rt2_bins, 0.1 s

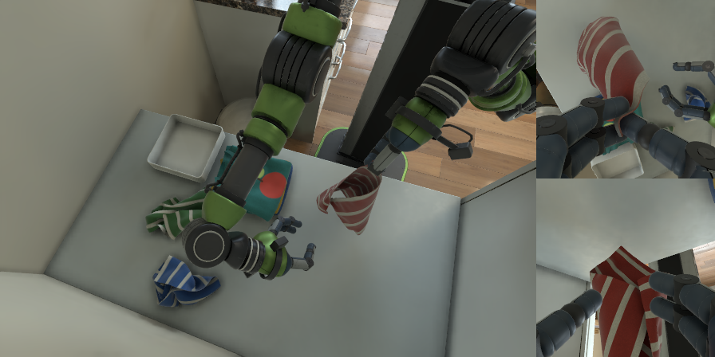R 590 -118 197, -61 36 -71, -47 -88 -5, 38, tips 0 -28 145, 12 27 147, -12 27 147. L 449 -48 362, 24 -17 -96, 94 -21 28, 0, tips 0 2 140, 12 -6 144, -12 -4 144. Base. Camera 709 -109 831, -32 -20 -93, -43 90 -5

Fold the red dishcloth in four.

0 128 128 128 128 128 128 178 128 128 128 128 128 128 128 128 128 128 128 128 128 128 128 255 128 128 128 128 128 128 128 128 128 128 128 128
